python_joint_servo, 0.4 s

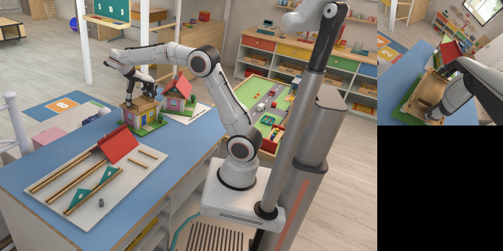R joints 16 31 77 -70 101 77, 606 -303 139, -4 -2 -100, -44 -90 4, 124, tips 25 -10 176, 37 136 181, 1 135 179, -14 57 94, -31 56 84. Torso joints 393. Base. Camera 146 918 819, 13 -83 -53, -97 -21 9
arm.servo_j([0.274, 0.541, 1.346, -1.216, 1.756, 1.350])
arm.gripper.move(0.124)
arm.move_thumb(0.025, -0.010, 0.176)
arm.move_index(0.037, 0.136, 0.181)
arm.move_middle(0.001, 0.135, 0.179)
arm.move_ring(-0.014, 0.057, 0.094)
arm.move_little(-0.031, 0.056, 0.084)
torso.move(0.393)
base.move(0.000, 0.000, 0.000)

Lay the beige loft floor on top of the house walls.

arm.servo_j([0.275, 0.546, 1.357, -1.209, 1.738, 1.367])
arm.gripper.move(0.109)
arm.move_thumb(0.025, 0.002, 0.177)
arm.move_index(0.037, 0.130, 0.182)
arm.move_middle(0.001, 0.129, 0.179)
arm.move_little(-0.030, 0.056, 0.085)
